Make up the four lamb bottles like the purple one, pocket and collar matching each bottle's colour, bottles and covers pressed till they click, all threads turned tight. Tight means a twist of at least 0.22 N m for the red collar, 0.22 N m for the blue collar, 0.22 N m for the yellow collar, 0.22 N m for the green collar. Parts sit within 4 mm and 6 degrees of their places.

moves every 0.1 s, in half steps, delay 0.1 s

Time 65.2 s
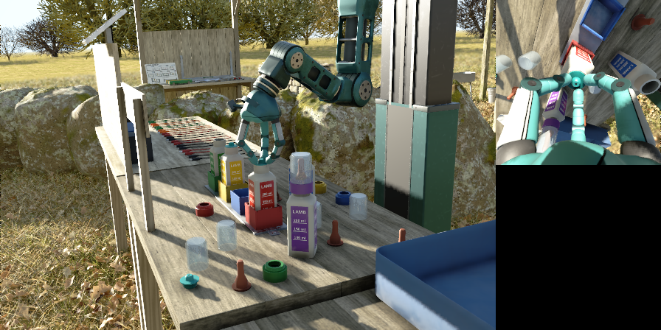C515 R505567522500600500594500535024t500477651i517510650m483510650e567535569

R506466496500498500500t500493501m491505502
R529464484500496500500i504502501
R556472472500492500500
R579490465500488500500
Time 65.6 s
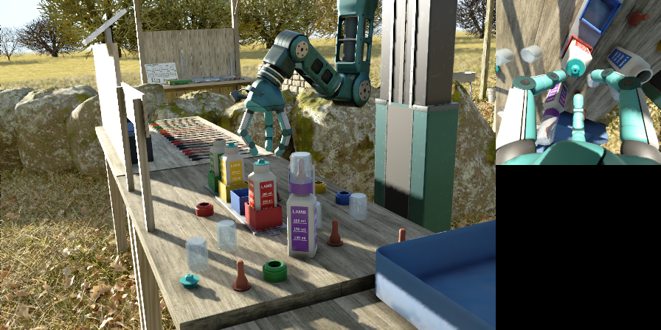C515 R509561520500600500593500537047t500468652i527516652m473516652e566535567

R591508461500488500500
R592520459499488497500
R589526456499488497500
R586530453499488497500
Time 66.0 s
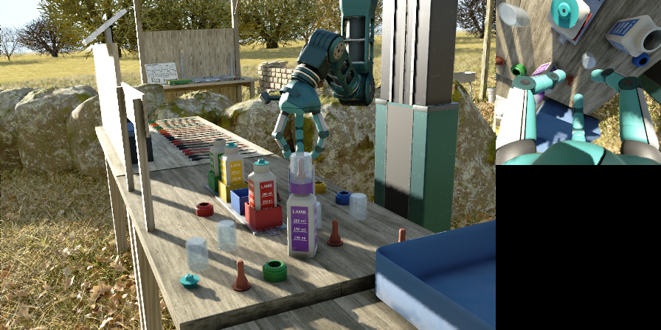C515 R529563511500600500589500546047t500468652i527516652m472516653e571535571

R583532449501488498500
R580534446500490500500
R578534442498490499500
R577534440499490497500
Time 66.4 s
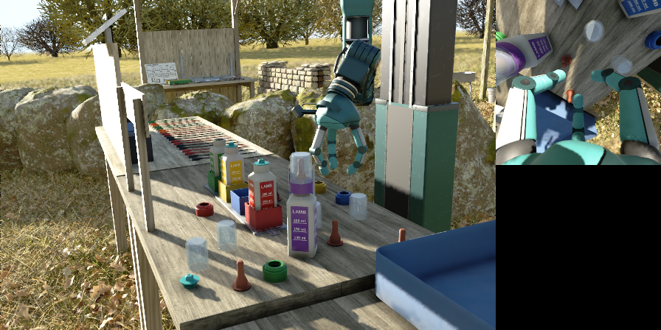C515 R547570500499600501585500553047t500468652i527516652m472516653e571535571

R575536439499490497500
R571538437498490499500
R569540436498490499500
R566544439499490497500
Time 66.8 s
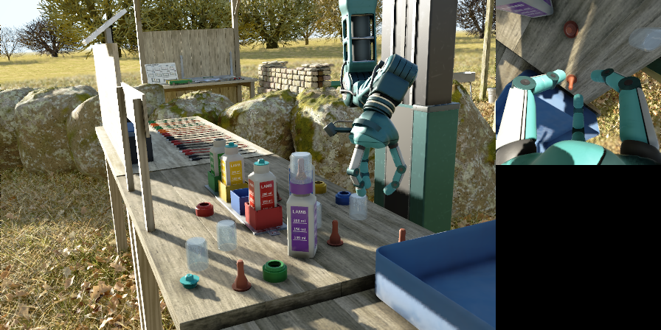C515 R563578486499600500581500559047t500468652i527516652m472516653e572534562

R558548447501490498500
R539546465500492500500
R519538482498496499500
R504522495
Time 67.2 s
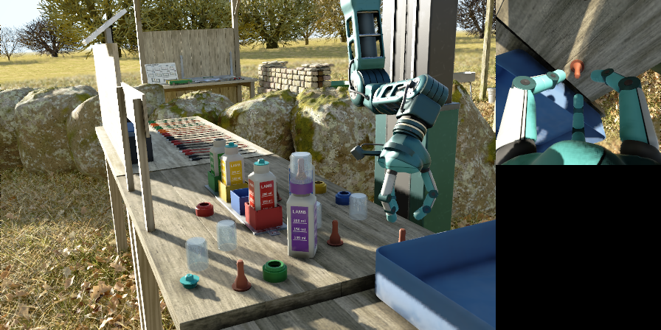C515 R574589476500600501576500564047t500468652i527516652m472516653e575532552

hold
hold
hold
R501518498t500502500i498499500m503499500
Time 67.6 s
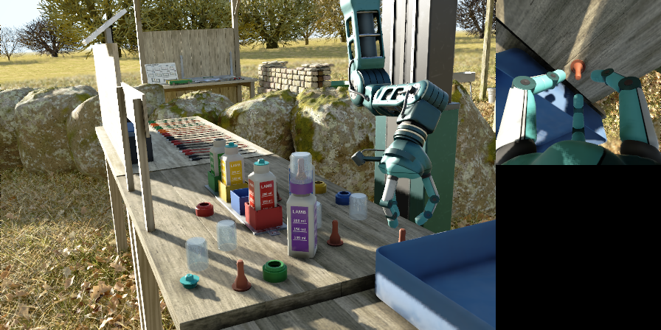C515 R574590476500600500576500564047t500468652i527516652m472516653e575532552

R501538498t500508500i493496500m507496500
R500542500t500511500i490494500m511494500
R500534500t500511500i490494500m511494500
R500524500t500512500i489494500m511494500
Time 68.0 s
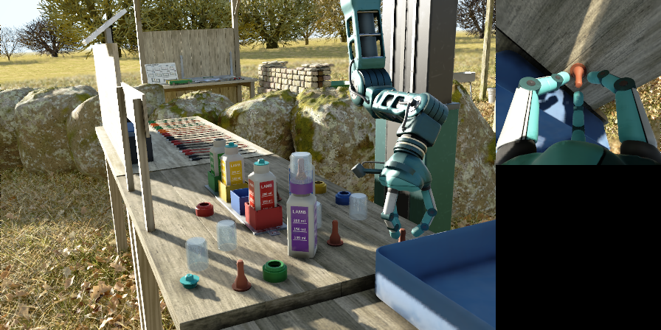C515 R574598476500600500576500564030t500477652i520512653m480512653e576532551

R502514501t500504500i497498499m503499499
Rt500504498i494496497m506496497
R499498502t500502500i498499500m503499500
R494482504t500504501i497499501m503498501
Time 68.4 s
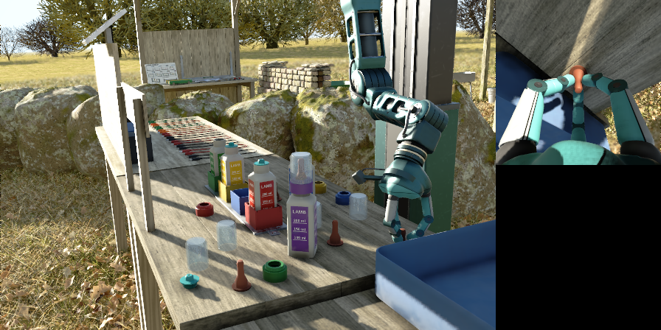C515 R575600476500600500576500564013t500485651i513507651m488507651e576532551

R487464510500504500500i498499501m502499501
R470448524500508500500t500500499i499499499m502499499
R452438540500510500500t500503497i495497496m506497496
R439436550500512500500t500507496i491495495m509495494
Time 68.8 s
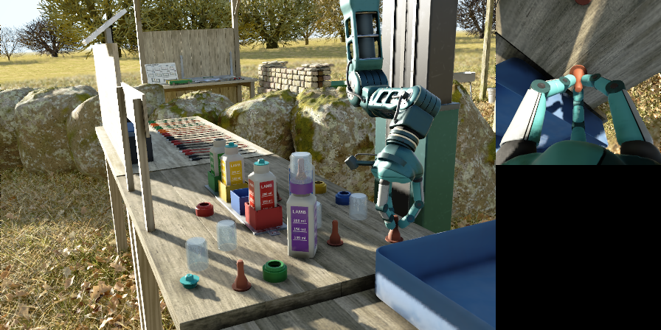C515 R570591479500600500579500561011t500486653i512507652m489506653e574533554

R434440552502512501500
R429444552502512501500t500506497i493496496m507496496
R427444553502510501500
R426446550502510501500
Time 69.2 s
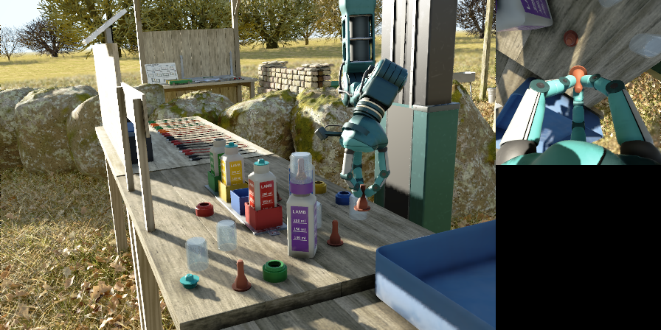C515 R555578491500600500584500554008t500487652i511506651m490506651e572534564

R424448550502512501500
R424450550500512500500
R422448549499512502500
R422450549501512503500
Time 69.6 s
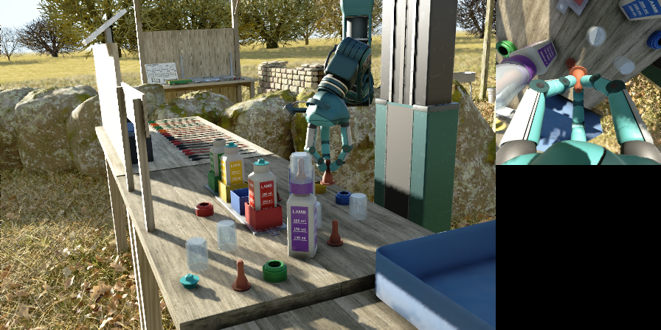C515 R538566502501600499589500546008t500487651i511506651m490506651e571535568

R421452546502510501500
R419456545502510501500
R416458546502512501500
R416468548502512501500
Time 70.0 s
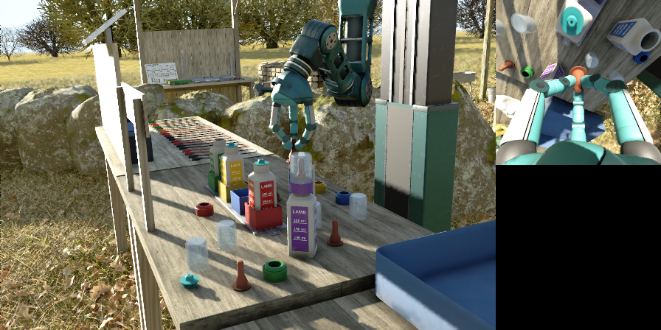C515 R520556513501600500592499539008t500487651i511506651m490506651e568535566

R421480546502510501500
R441502535500508500500
R463518521499506502500
R485516509
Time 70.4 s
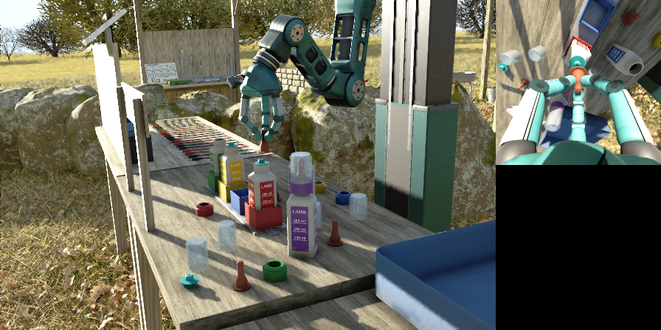C515 R505554521501600500595499532008t500487651i511506651m490506651e562534563

R497506501
hold
hold
R500508500
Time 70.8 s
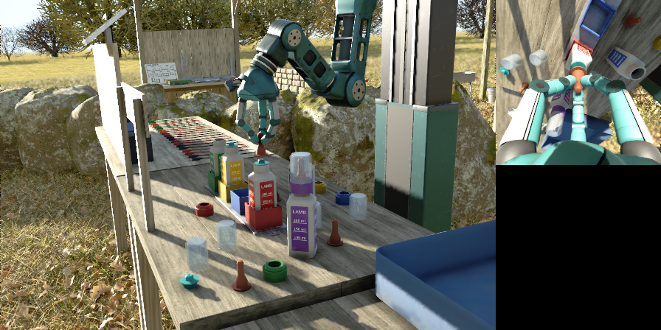C515 R504555522500600500595500531008t500487651i511506651m490506651e562534564

R500516500
R502520501
R502518501
R502514501
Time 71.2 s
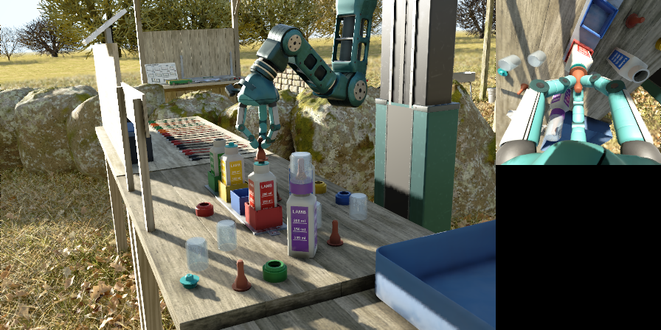C515 R504558522500600500595500531008t500487651i511506651m490506651e563534565

R500512500i494496497
R498508499
hold
R500502500
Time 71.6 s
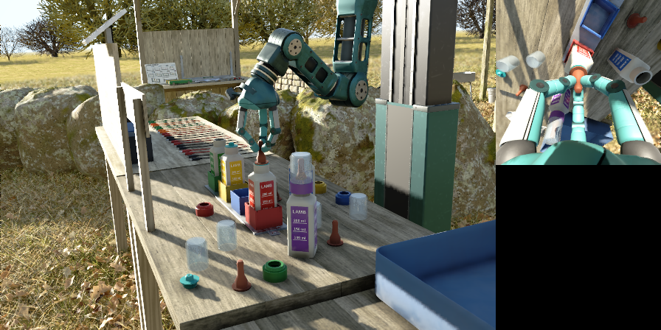C515 R504560522500600500595500531008t500487651i511506651m490506651e564534566

hold
Rt500504498i496497498m505497498
R500500500t500501499i499499499m502499499
Rt500499500i501500500m499500500
R500498500t500499500i501501500m499501500
R500494500t500498500i502501500m498501500
R498482499t500498500i502501500m498501500
R500466500t500494500i505503500m494503500
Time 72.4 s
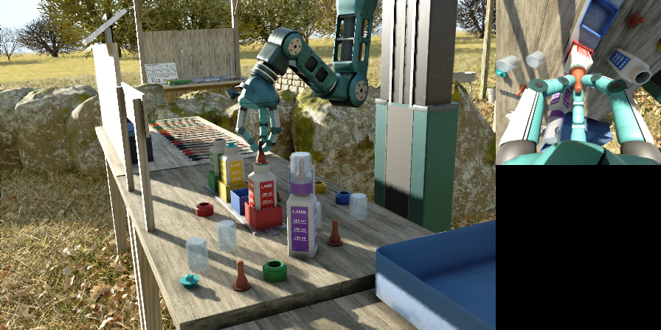C515 R504560522500600500595500531012t500485651i513507651m489507651e564534566

R503454497500504500500t500488501i510506501m489507501
R513452490500510500500t500486501i512507501m486508501
R535468474500518500500
R557492459501526498500i506503500
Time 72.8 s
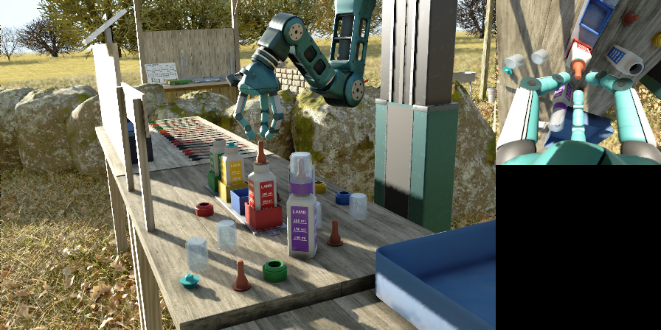C515 R505551521500600500596500528033t500474652i521512652m479512652e560534562

R571518452501532498500
R574540451500534500500
R572554455500532500500
R565560456501532498500
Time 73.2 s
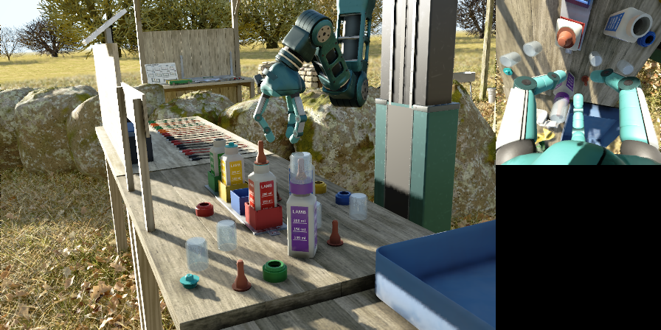C515 R520554511500600500600500506045t500469652i527515652m473515652e564534559

R559566456501534498500
R553570453500534500500
R548574455498534499500
R543574456498534499500
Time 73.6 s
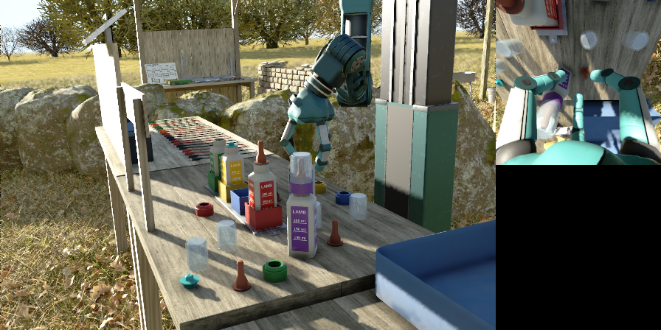C515 R533568502500600501598501480045t500469652i527516652m473516652e567533557

R537576460498534499500
R530572465498530499500
R519558478498524499500
R509542489498516499500
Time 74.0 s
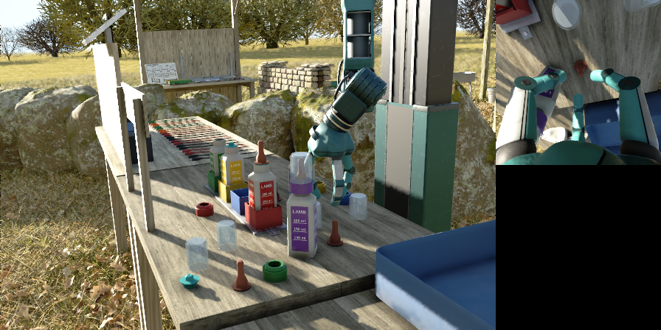C515 R541585493500600501590501457045t500469652i527516652m473516652e568532550

R502522496
R500506500
hold
hold
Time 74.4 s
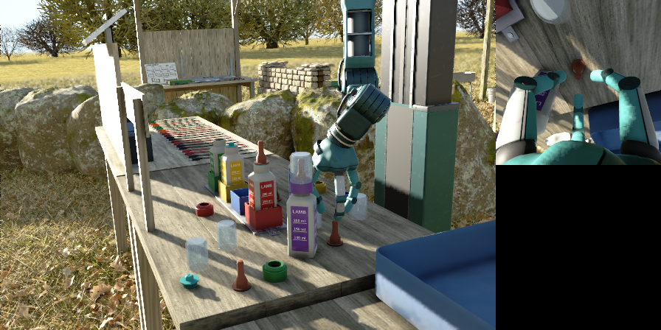C515 R542590491500600500587500451045t500469652i527516652m473516652e568531548

R500520500t500506500i496498500m505497500
R500538500t500511500i491495500m510494500
R500540500t500512500i491495500m510494500
R500534500t500512500i490494500m511494500
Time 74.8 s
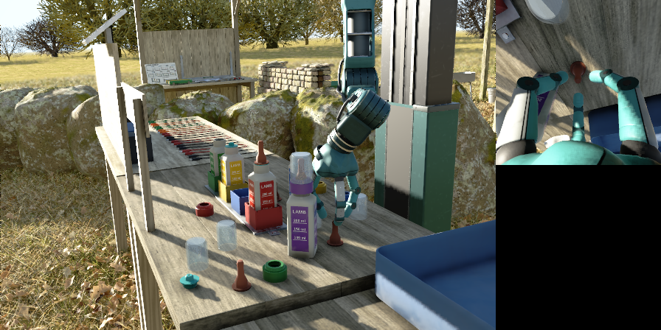C515 R542595491500600500587500451036t500474653i524514652m477513653e568531548

R500524500i490494500m510494500
R500512500t500505500i492495500m505497500
R500504500t500504500i496498500m504498500
R500498500t500502499i499499499m503498498
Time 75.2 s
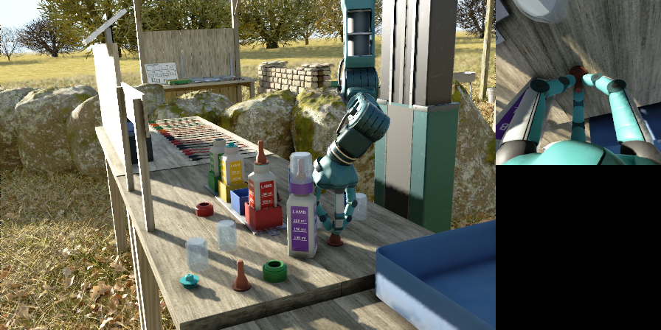C515 R542600491500600500587500451012t500486653i513507653m488507653e568531547

R500484500t500505497i495497496m508496495
R499464506500498500500t500505497i494496496m508495495
R496442524501494498500m506496497
R492428544503492499500
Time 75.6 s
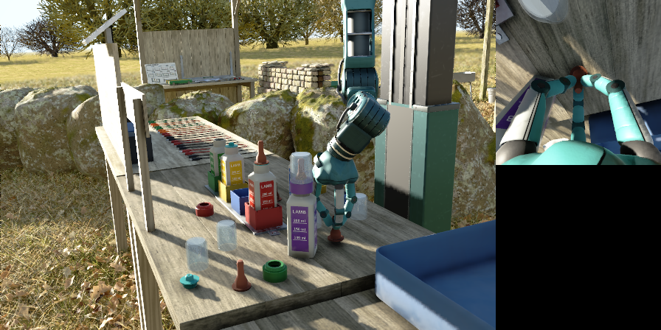C515 R542596492500600500587500451009t500487652i512507652m490506652e568531548

R483430564500490500500t500505498
R474440580500490500500t500506497i494496497m507496496
R465448585502492501500i493496496m508495495
R460452583502492501500t500507497i492495496m509495495
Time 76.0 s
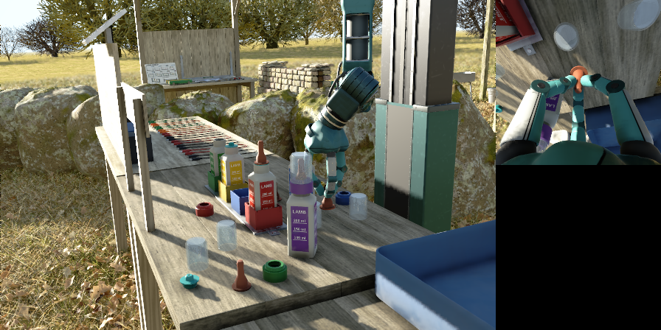C515 R539581505501600500591499458008t500487652i512507652m490506652e569534561

R454454580
R449456578
R444456574
R439456569
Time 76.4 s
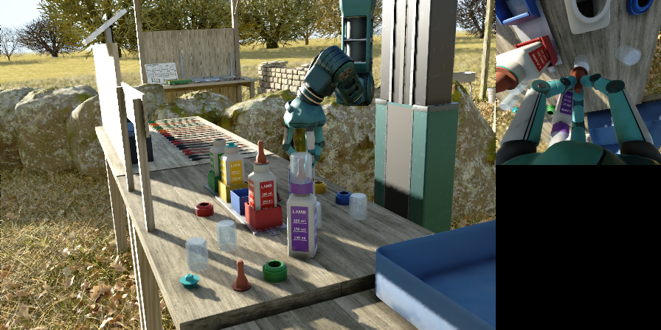C515 R529571523501600500592499461008t500488652i511507652m490506652e572535572

R434454565502502501500
R433456564502504501500
R431456564499504502500
R431458564501506503500
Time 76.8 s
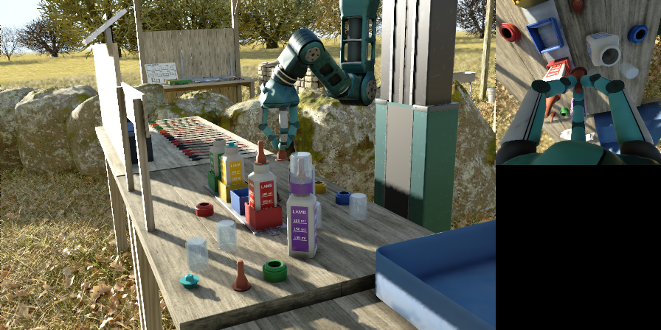C515 R515561538501600500591499459008t500488652i511506651m490506652e571535572

R430462565502506501500
R427466566502506501500
R428472569502506501500
R433480573502508501500
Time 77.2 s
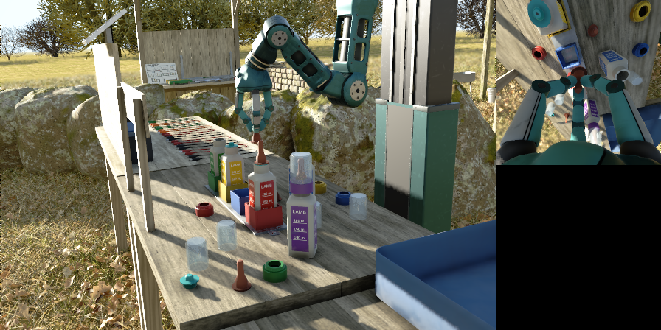C515 R500552552501600500590499456008t500488652i511506651m490506652e562534568

R440494577
R449510576499506502500
R467524555
R485528530502502501500
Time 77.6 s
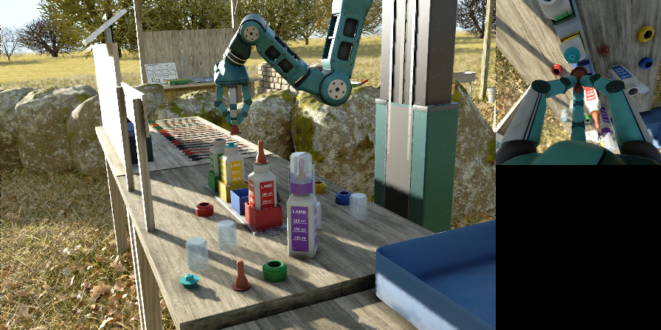C515 R486551569501600500587499451007t500488652i511506651m490506652e553533569

R497518512
hold
R501500498
hold
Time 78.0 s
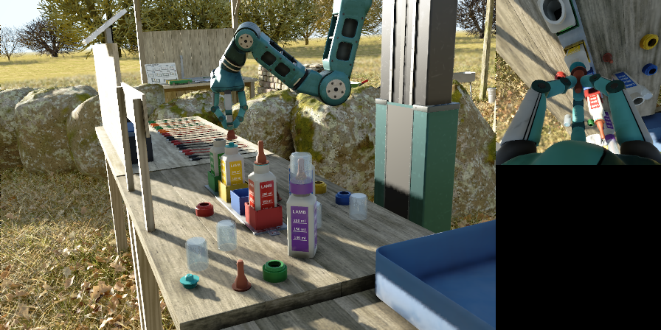C515 R484555573501600500587499450007t500488652i511506651m490506652e554533570

R500502500
R500510500
R500516500
R498518499
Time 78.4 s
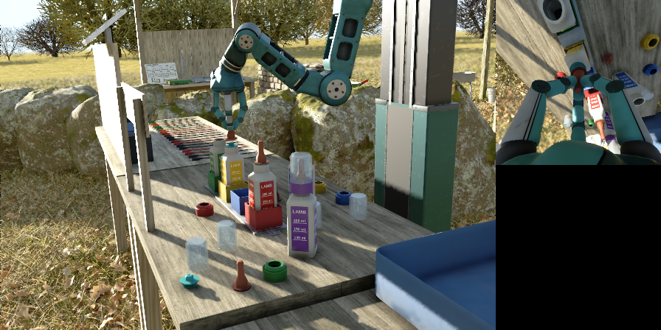C515 R484556573501600500587500450007t500488652i511506651m490506652e555533570

R500518500
R500516500
R500512500m508496496
R502512501
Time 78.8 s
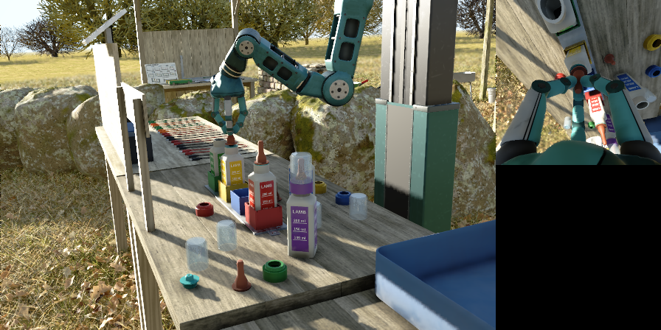C515 R484559573500600500587500450007t500488652i511506651m490506652e556533571

hold
hold
hold
R500500500t500505497i494497497m506497497
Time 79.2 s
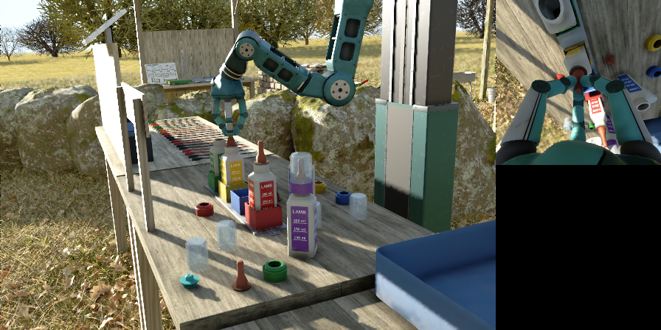C515 R484560573500600500587500450008t500488652i511506652m490506652e557534571

Rt500502499i498499499m502499499
R500498500t500499500i501500500m499500500
R500494500t500499500i501501500m499501500
R500482500t500498500i502501500m499501500
R500468500t500498500i502501500m498501500
R498456495500498500500t500494500i505503500m495503500
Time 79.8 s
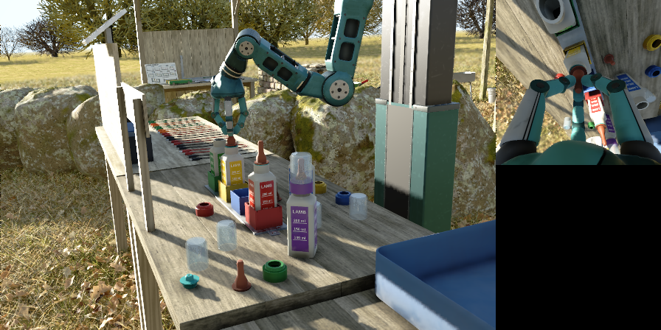C515 R484558573500600500587500450012t500486652i513507652m488507652e556533571

R496454485500494500500t500489500i510506500m490506500
R484468462500488500500t500485500i514508500m486508500
R472490440500484500500t500482500i516509500m484509500
R461520430500480500500t500482500i516509500m483510500
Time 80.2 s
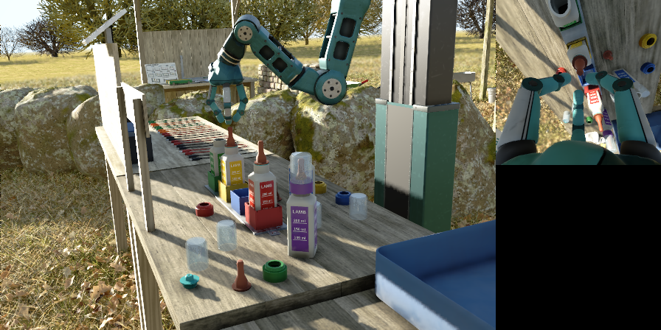C515 R482550570500600500589500455032t500475652i522513652m480512652e550532569

R455544432500478500500m488507500
R457562440498478499500
R460572447497476501500
R464580458499474502500
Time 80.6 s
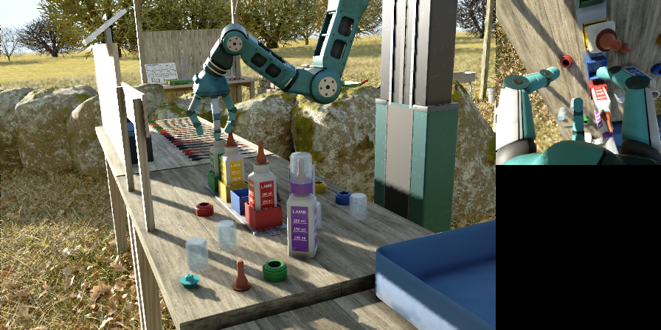C515 R473558555501600501595499469068t500458652i537521652m464521652e546531565

R467586466499474502500
R475592478499472502500
R483594488497472501500
R491594496497478501500
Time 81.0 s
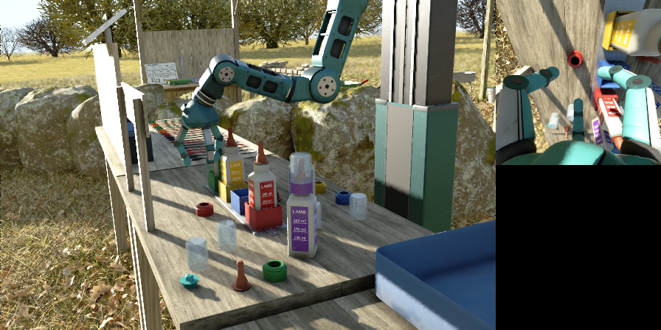C515 R466576547501600501599499489069t500457652i537522652m463521652e545530564

R497588503499484502500
R500568504499490502500
R501546503499494502500
R500522500
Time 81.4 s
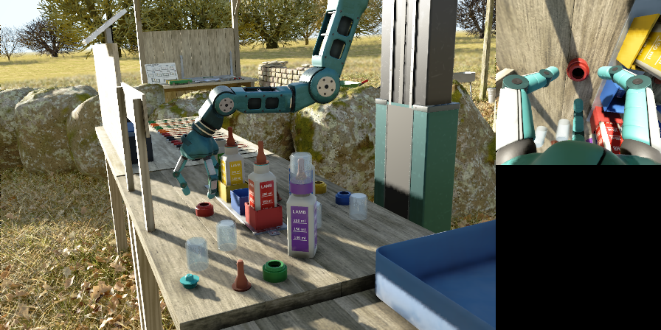C515 R465595547501600500600499503069t500457652i537522652m463521652e545530565

R500506500
hold
hold
R502510501t500505500i496498500m504498500
R502522501
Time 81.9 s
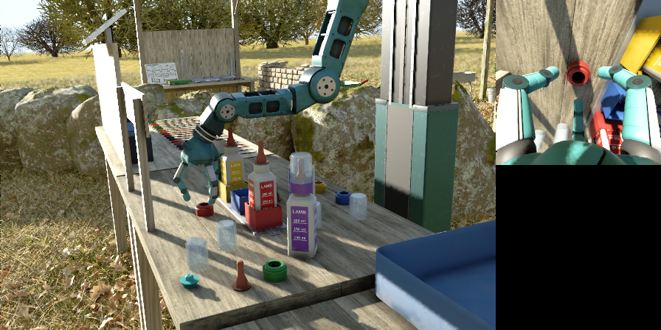C515 R465597547500600500600500504069t500457652i537522652m463521652e545530565

R500528500m504498500
R500528500t500505500i497498500m504498500
R500526500i496498500m504498500
R500520500t500504500m504498500
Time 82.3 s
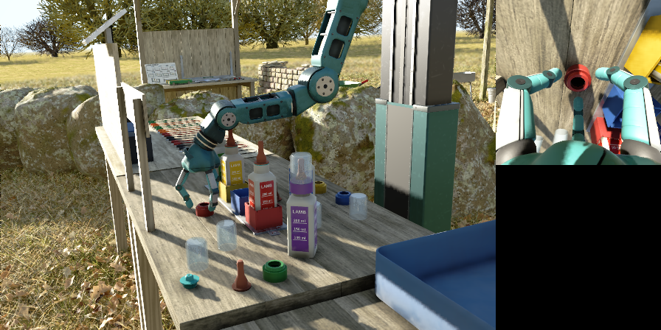C515 R465603547500600500600500504060t500463652i534520652m467519652e544530565

R500512500t500504500i497498500m504498500
R500508500t500504500i497498500m504498500
Rt500504500i497498500m504498500
Rt500504500i497498500m504498500
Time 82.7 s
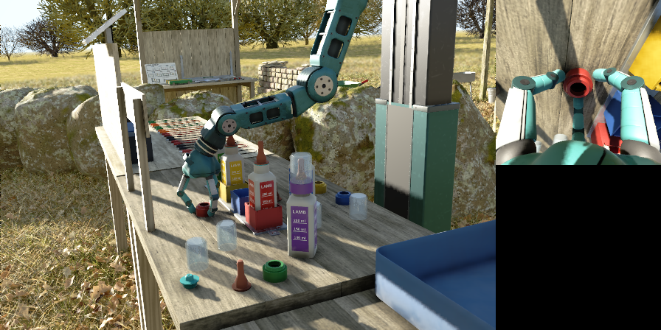C515 R465606547500600500600500504049t500468652i530517652m472516652e543530564

Rt500504500i497498500m504498500
R500498500t500499500i497498501m499500500
R500482500t500506498i492496498m509495497
R501462498500498500500t500514495i483490493m518490492
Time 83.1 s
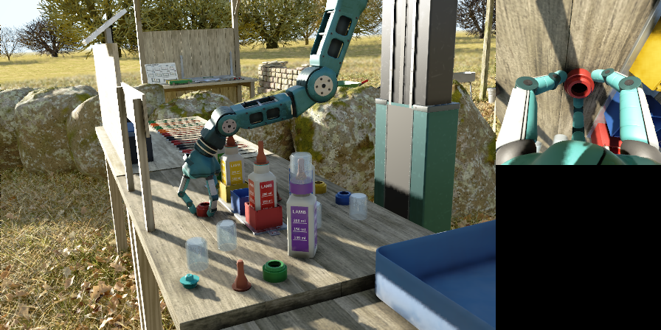C515 R465606547500600500600500504045t500470653i528516652m473515653e543530564

R500436489t500521491i477487488m525485487
R498416480500496500500m524486488
R498408469500492500500t500519492
R498408455501490498500
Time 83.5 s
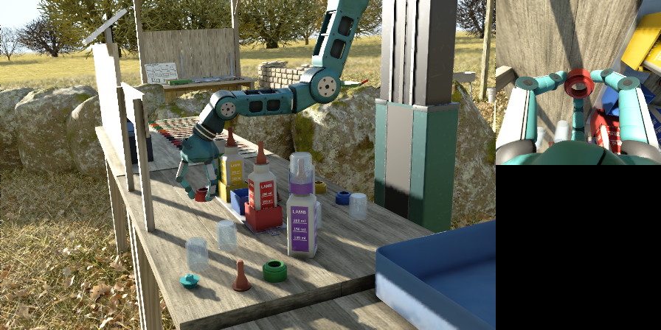C515 R465593545500600500600500506041t500472652i526515652m475514652e546530564

R496412444501490498500
R497420437500490500500
R498426429498490499500
R500426426499490497500
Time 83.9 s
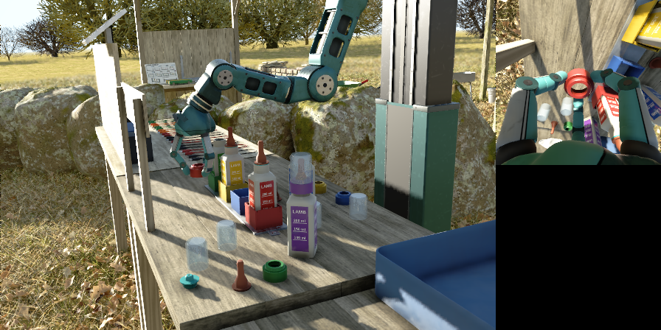C515 R464574533500600500599500513041t500472652i526515652m475514652e542529560

R502432426501490498500
R502440431500490500500
R504452445500492500500
R505466463
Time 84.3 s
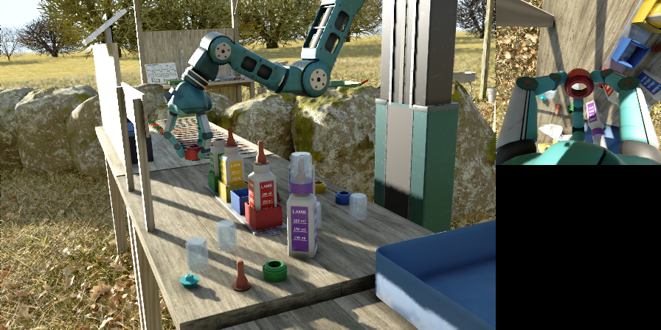C515 R465559517500600500598500521041t500472652i526515652m475514652e535524551

R503484484
R502496496
hold
hold
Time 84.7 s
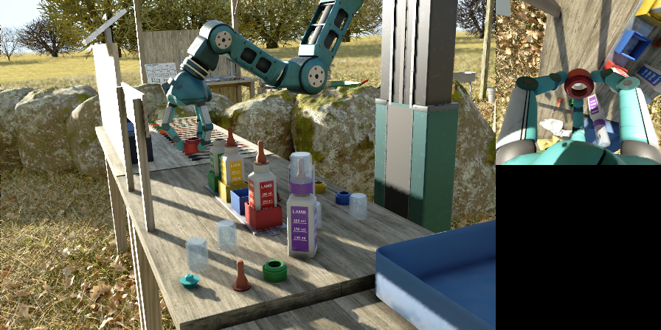C515 R465554512500600501597500522041t500472652i526515652m475514652e534522548

R500498500
R500490500e499490502
R500476500e499476502
R499470502e499468502
